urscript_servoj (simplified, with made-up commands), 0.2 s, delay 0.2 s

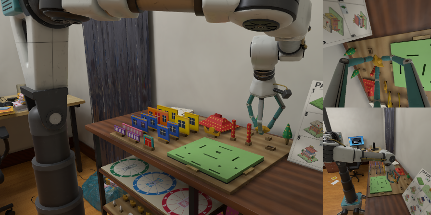R joints 81 65 -98 86 -93 53 62, 607 -348 116, 32 13 -94, -74 65 -16, 31, tips 0 -22 199, 19 11 199, -19 11 199. Torso joints 461. Base. Camera -210 -776 432, 62 74 -26, 76 -65 -4
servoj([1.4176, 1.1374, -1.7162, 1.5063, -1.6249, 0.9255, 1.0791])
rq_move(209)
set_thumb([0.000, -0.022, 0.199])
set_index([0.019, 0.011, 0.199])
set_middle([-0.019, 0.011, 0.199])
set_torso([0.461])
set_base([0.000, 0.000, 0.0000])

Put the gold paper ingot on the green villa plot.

servoj([1.3871, 1.2739, -1.7125, 1.6220, -1.5534, 0.8093, 1.3416])
rq_move(231)
set_thumb([0.000, -0.018, 0.198])
set_index([0.013, 0.008, 0.197])
set_middle([-0.014, 0.008, 0.197])
set_base([0.000, 0.000, -0.0001])
